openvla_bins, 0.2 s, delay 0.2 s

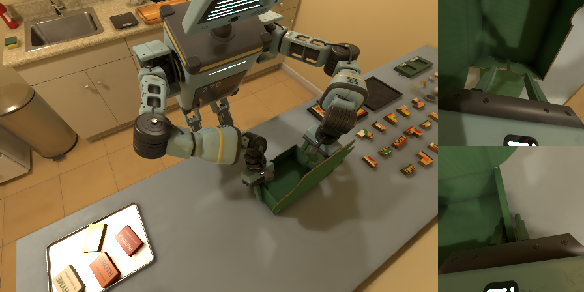R 157 181 722, 23 90 38, -84 38 -38, 19. L 346 38 750, 0 55 83, -55 -70 46, 60. Base. Camera 1584, -2 -57 -82

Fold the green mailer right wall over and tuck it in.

128 128 128 128 128 128 42 128 128 128 128 128 128 140 128 128 128
